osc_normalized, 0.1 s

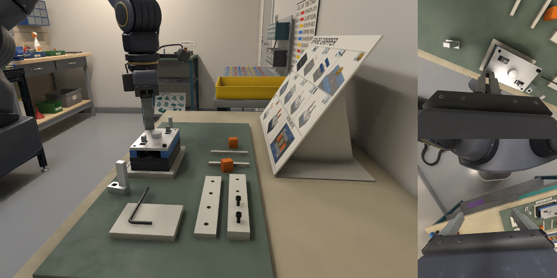R 273 -120 320, 0 0 -100, 0 100 0, 110. L 383 300 84, 0 1 -100, 55 -84 -1, 7. Base. Camera 693 -208 266, -29 89 -36, 95 31 -1

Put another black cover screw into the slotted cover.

[0.000, 0.000, 0.000, 0.000, 0.000, 0.000, -1.00, 0.000, 0.000, 0.000, 0.000, 0.000, 0.000, 0.60, 0.000, 0.000, 0.000]
